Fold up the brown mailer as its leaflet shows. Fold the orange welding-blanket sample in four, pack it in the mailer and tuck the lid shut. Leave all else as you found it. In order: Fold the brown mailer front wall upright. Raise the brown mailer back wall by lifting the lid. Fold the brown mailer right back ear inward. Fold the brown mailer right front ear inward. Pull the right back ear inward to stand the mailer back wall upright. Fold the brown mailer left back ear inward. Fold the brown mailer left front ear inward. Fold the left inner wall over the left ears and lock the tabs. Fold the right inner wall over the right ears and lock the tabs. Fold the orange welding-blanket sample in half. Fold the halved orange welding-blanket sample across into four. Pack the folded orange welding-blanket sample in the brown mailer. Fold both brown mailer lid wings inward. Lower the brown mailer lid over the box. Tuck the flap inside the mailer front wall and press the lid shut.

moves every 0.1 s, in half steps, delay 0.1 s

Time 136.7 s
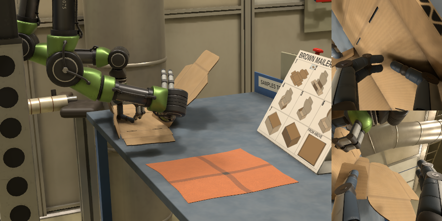C514 R496602710488477597520404480126t500425646i512574646m488574647e429564632 L469632729545584469431554548013t500516630i512486630m488486631e371561737

R504502514
hold
hold
hold
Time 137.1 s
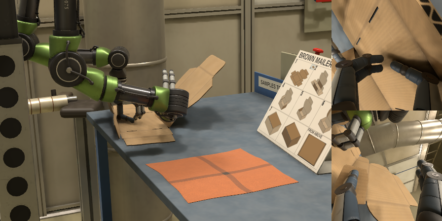C514 R496603712488477597520404480126t500426646i512574646m488574647e430564632 L469632729545584469431554547013t500516630i512486630m488486631e371561737

R496498486
R495496472t500502499i500497500m500497500
R491494454t500505502i500495502m500496502
R490492444t500512503i500490503m500491503
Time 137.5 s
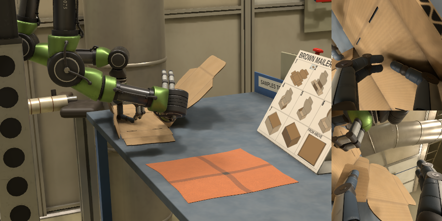C514 R496602710488477597520404480126t500426646i512573646m488573647e429564632 L469632729545584469431554547013t500516630i512486630m488486631e371561737

R487494445496498500500t500521505i500483504m500483504
R488494452492498498500t500522504i500482504m500482504
R490496469487496495500t500521502i500484502m500484502
R490498481482494492500t500513500i500489501m500490501
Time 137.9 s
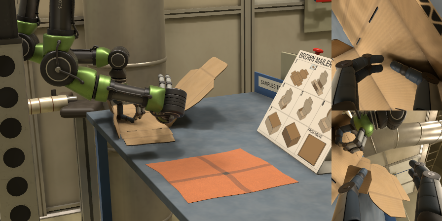C514 R494601700488481597519403483091t500448651i512556651m488556651e425564633 L469632729545584469431554547013t500516630i512486630m488486631e371561737

R490500490478492490500t500510498i500492499m500492499
R489500494475492491500t500480494i500514495m500514495
R489500496475492491500t500481495i500512495m500513495
R490500497475494491500t500488497i500510497m500511497
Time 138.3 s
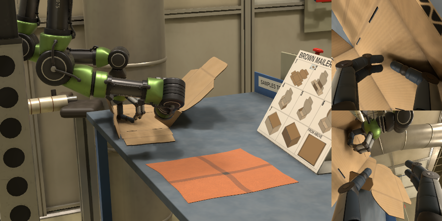C514 R492601698483492598515401495076t500456649i512549650m488549650e422563633 L469632729545584469431554547013t500516630i512486630m488486631e371561737

R490500497475494491500t500509499i500495500m500496500
R490500497475492491500t500517500i500489501m500489501
R489500496477492492500t500524499i500481501m500481501
R489500494477492492500t500496499i500499499m500500499
